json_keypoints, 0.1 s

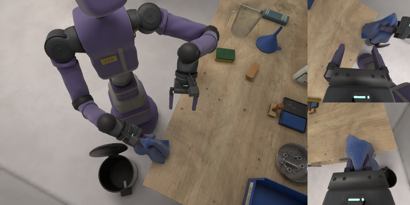R 440 11 1028, 58 63 -52, 68 -72 -12, 17. L 377 160 1129, 61 -28 -74, -42 -91 0, 68. Camera 548 -5 1723, -34 12 -93, 36 93 -1
{"right": {"points": [370.4, -64.4, 1089.8, 427.4, 24.6, 1030.1, 452.2, -1.9, 1025.6]}, "left": {"points": [304.4, 193.5, 1217.8, 359.0, 119.9, 1128.8, 395.8, 199.4, 1128.8]}}

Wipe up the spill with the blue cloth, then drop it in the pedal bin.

{"right": {"points": [367.2, -89.0, 1092.7, 434.2, -14.9, 1024.8, 450.1, -38.3, 1020.9]}, "left": {"points": [304.4, 193.3, 1217.7, 359.0, 119.8, 1128.6, 395.9, 199.2, 1128.7]}}
